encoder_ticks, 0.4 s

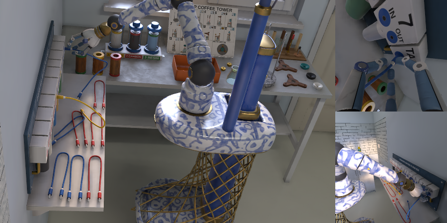R joints 78 49 51 100 -43 6 45, 599 -352 189, 74 -11 -66, 34 -79 50, 23, tips 0 -19 147, 18 10 148, -17 10 147. Torso joints 561. Base. Camera 508 1518 1253, -17 -79 -59, -98 11 14
2938,2606,2623,3183,1556,2115,2557,23,0,-19,147,18,10,148,-17,10,147,561,0,0,2048

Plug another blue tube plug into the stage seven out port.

2963,2525,2665,3236,1544,2229,2512,22,0,-20,147,16,9,147,-17,9,146,561,0,0,2048
